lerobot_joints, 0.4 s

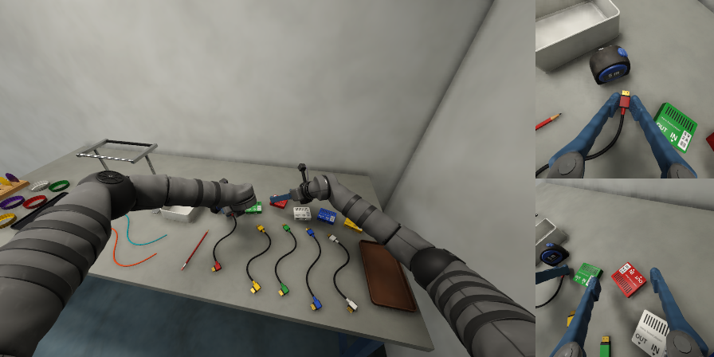R joints 51 27 -54 77 -138 55 -10, 735 -81 64, 56 49 -67, 56 -82 -13, 98. L joints 86 16 -118 77 -149 81 -93, 691 148 19, 51 30 -81, 51 -86 0, 18. Camera 106 -2 641, 80 -1 -61, -2 -100 0
{"right_j1.pos": 51.2, "right_j2.pos": 26.9, "right_j3.pos": -54.2, "right_j4.pos": 76.9, "right_j5.pos": -137.7, "right_j6.pos": 55.3, "right_j7.pos": -9.7, "right_grip.pos": 79, "left_j1.pos": 86.5, "left_j2.pos": 15.8, "left_j3.pos": -117.9, "left_j4.pos": 77.4, "left_j5.pos": -149.3, "left_j6.pos": 80.8, "left_j7.pos": -93.3, "left_grip.pos": 15}

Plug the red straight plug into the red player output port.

{"right_j1.pos": 57.8, "right_j2.pos": 22.4, "right_j3.pos": -62.2, "right_j4.pos": 78.2, "right_j5.pos": -158.0, "right_j6.pos": 72.6, "right_j7.pos": 19.4, "right_grip.pos": 79, "left_j1.pos": 86.3, "left_j2.pos": 15.8, "left_j3.pos": -117.9, "left_j4.pos": 77.2, "left_j5.pos": -149.3, "left_j6.pos": 80.6, "left_j7.pos": -93.3, "left_grip.pos": 0}
